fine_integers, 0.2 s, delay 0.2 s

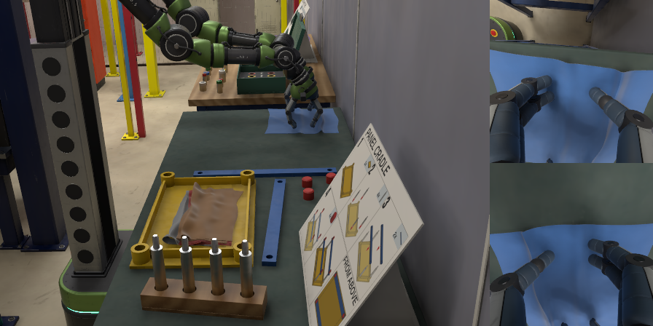R 711 -111 27, -2 0 -100, -100 -1 2, 44, tips 0 -31 145, 12 30 147, -12 30 147. L 709 78 24, -2 0 -100, 100 0 -2, 48, tips 0 33 146, 12 -34 147, -12 -30 147. Base. Camera 635 -1898 668, -7 91 -40, 100 5 -4
71058,-11061,2694,22170,-22009,-247,4430,0,-3136,14550,1151,3000,14652,-1151,3007,14683,70910,7790,2374,-22034,-22126,229,4774,0,3281,14613,1152,-3387,14738,-1151,-3019,14690,0,0,0

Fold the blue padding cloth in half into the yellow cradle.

71193,-11100,2652,22144,-21983,-374,4593,0,-3178,14540,1151,3084,14650,-1152,3086,14681,71289,7789,2253,-21974,-22076,291,4705,0,3278,14517,1152,-3210,14671,-1151,-3106,14673,-3,-4,-1
